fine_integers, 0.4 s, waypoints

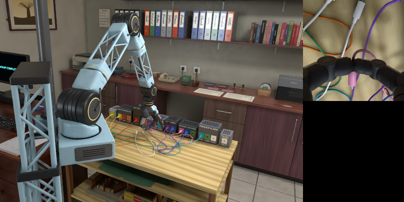R 531 474 867, 7 7 -99, 93 37 10, 0, tips 0 -12 158, 30 95 176, 0 8 161, -30 95 176. Base. Camera -9 -986 1565, 33 89 -31, 94 -34 4
53063,47413,86664,17476,25799,1588,0,0,-1236,15812,3034,9484,17625,0,817,16053,-3034,9468,17637,0,0,0

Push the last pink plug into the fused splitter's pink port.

52655,48077,86474,11086,29505,1728,0,0,-740,15516,3034,9476,17632,0,29,15555,-3034,9459,17644,-7,1,-5
